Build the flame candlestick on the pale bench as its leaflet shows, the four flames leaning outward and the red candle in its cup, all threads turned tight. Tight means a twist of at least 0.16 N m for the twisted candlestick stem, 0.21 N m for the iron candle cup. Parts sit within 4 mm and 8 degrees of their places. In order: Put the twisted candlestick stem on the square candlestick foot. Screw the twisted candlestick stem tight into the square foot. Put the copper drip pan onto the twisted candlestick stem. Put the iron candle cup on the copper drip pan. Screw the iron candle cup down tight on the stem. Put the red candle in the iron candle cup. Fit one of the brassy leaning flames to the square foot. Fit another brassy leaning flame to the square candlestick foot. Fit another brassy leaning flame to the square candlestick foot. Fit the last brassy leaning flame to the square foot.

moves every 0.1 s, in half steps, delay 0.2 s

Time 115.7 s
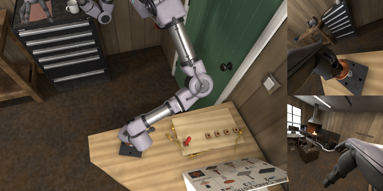C559 R372642444501583444431460440096t515488623i526605624m505606625r484606622l460602603e437675503 L481736329499600499559500419021t515471624i522435625m505435625r488457556l472460551e546654354

L498498501501608497500t501487496i499507498m500505498
L497498504501572497500t501490497i500506498m500503498
L497498504501528497500t501492498i500504499m500502499
Lt500492498m500501500
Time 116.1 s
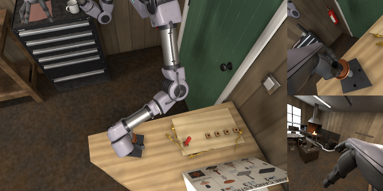C559 R372642445501583444431460440096t515488623i526605624m505606625r484606622l460602603e437675503 L480736329499600500486500401022t515472624i522435625m505435625r488457556l472460551e527664359

L498498501t500489498i500504499m500502500
Lt500490498
Lt500496499i500502499m500501499
Lt500501500i500499500m500500499
